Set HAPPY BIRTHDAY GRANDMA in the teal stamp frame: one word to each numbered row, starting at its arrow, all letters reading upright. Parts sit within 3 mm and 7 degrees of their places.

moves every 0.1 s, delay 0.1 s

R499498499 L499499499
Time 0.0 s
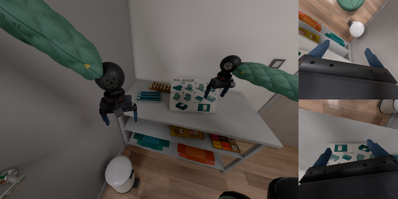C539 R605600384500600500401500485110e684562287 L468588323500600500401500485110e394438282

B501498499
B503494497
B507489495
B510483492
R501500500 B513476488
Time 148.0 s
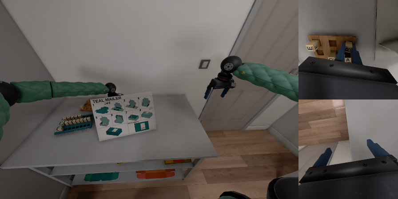C539 R605600383500600500401500485110e685561286 L420660418500600500477500403019e349554326

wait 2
L499495499500500500490
L499487499
L498476498500499500500e502490501
Re497504508 L496466496500498500500e498484498
L486464489500496499500e490484490
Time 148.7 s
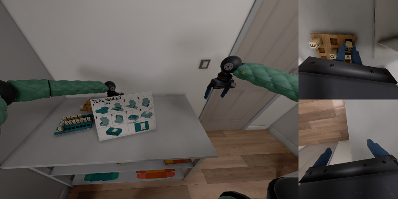C539 R605600383500600500401500485110e685561285 L420654418500600500478500402019e347549325

L471470480500494500500
L460480474500493500500
L454488470500493500500
L452496468499493500500
L452498469499493500500e473500466
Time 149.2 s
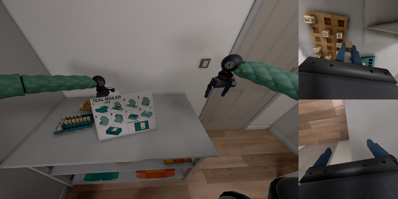C539 R605598383500600500401500485110e685560286 L402641406500600500489500401019e331542307

L453499469500493500500e475500466
L452499468500493500500e475502463
L453499467500493500500e478504464
L453498469500493500500e480503464
L452499468500492500500e481504462
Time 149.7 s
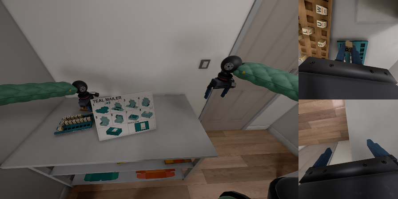C539 R606600383500600500401500485110e685561286 L377641390500600500502500400019e316543284

L451499468500492500500e482506461
L451500468499493500500e484508462
L452500468499493500500e486504462
L453504469500493500500
L454507469500493500500
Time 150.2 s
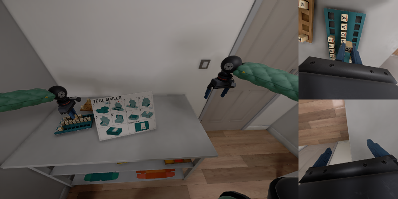C539 R606600384500600500401500485110e686561286 L352642374500600500516500401019e307546260

L462514475500494500500
L474522482500495501500
L486523490500497501500
L495518497
L499511499500499500500
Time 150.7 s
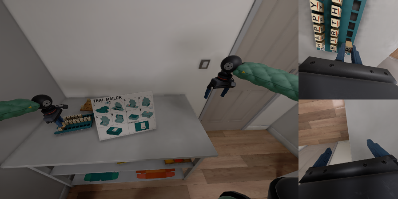C539 R606599384500600500401500485110e686561287 L337652365500600500524500403019e305550252

L501503499e502499509
Le502496508
hold
hold
hold
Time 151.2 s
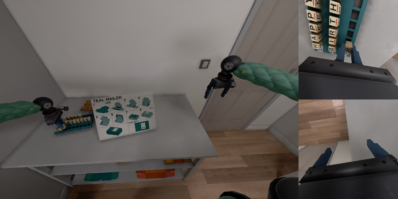C539 R606599384500600500401500485110e686561287 L337654364500600500525500403019e305549252

hold
hold
L502499500
hold
hold
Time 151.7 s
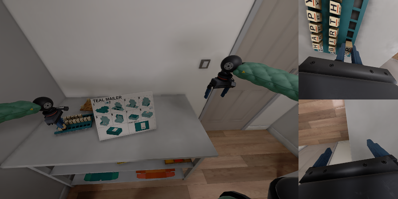C539 R606599384500600500401500485110e686561287 L338654365500600500525500403019e305550253

hold
L500503499
L500507499
L501508499
L501507499
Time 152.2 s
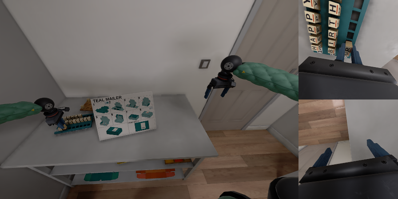C539 R606599384500600500401500485110e686561287 L338656365500600500525500403019e306550254

L500507499
L500506499
L500503499
hold
hold
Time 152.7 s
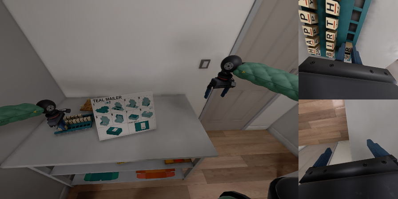C539 R606599384500600500401500485110e686561287 L338659365500600500525500403019e306551254

L500499499500500500510
L500499499500500500509
hold
hold
L500495499
L500488499
